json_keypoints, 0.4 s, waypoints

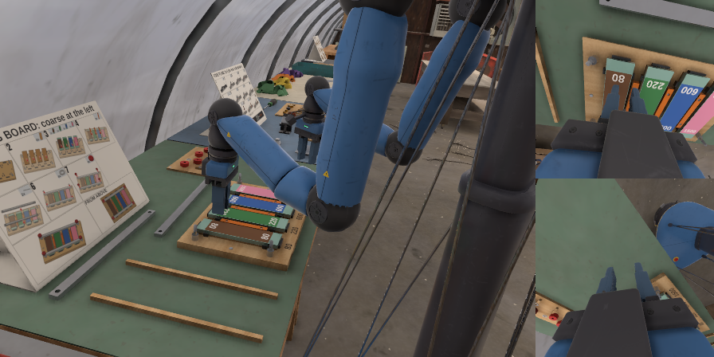R 481 -215 94, 2 0 -100, -100 3 -2, 36. L 400 215 80, 1 0 -100, 51 -86 1, 22. Base. Camera -268 808 530, 61 -69 -38, -72 -69 9
{"right": {"points": [479.1, -214.9, 213.7, 508.8, -215.4, 94.2, 453.1, -213.9, 93.3]}, "left": {"points": [399.3, 215.7, 200.3, 411.0, 197.4, 80.4, 389.9, 233.4, 80.2]}, "base": [0.0, 0.0, 0.000]}

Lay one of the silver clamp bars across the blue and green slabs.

{"right": {"points": [478.8, -215.1, 213.8, 508.6, -215.6, 94.3, 452.9, -214.1, 93.4]}, "left": {"points": [414.6, 225.5, 196.1, 424.5, 198.7, 76.3, 406.8, 251.5, 75.9]}, "base": [0.0, -0.1, 0.000]}
